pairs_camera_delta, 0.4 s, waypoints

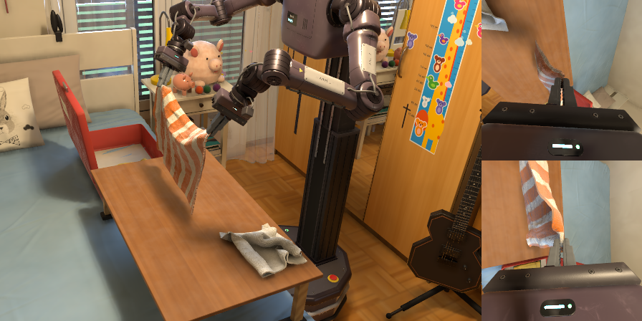R -274 -264 1725, -34 93 -12, -68 -33 -66, 4. L -83 -87 1433, -62 66 43, -78 -46 -42, 3. Base. Camera 1751, 6 -87 -49

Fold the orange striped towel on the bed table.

R: position x=+2 y=+1 z=-3 rotation rx=+0.2 ry=+0.0 rz=+0.1 grip=-3 | L: position x=+2 y=+2 z=-2 rotation rx=+0.2 ry=+0.0 rz=+0.1 grip=+2 | base forward=-1 left=-9 turn_left=+0.1
